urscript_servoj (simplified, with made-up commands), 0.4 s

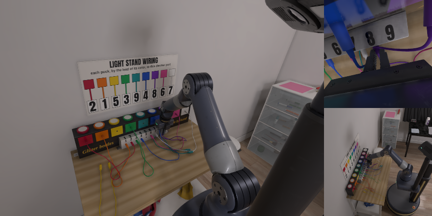R joints 11 57 70 4 43 -14, 632 -103 39, 18 1 -98, 1 -100 -1, 12. Torso joints 445. Base. Camera -84 386 712, 73 -49 -49, -53 -85 5
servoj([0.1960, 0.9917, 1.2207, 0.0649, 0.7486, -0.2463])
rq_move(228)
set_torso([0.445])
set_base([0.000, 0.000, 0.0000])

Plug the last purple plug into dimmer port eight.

servoj([0.1965, 0.9879, 1.2253, 0.0641, 0.7507, -0.2458])
rq_move(193)
set_base([0.000, 0.000, -0.0001])
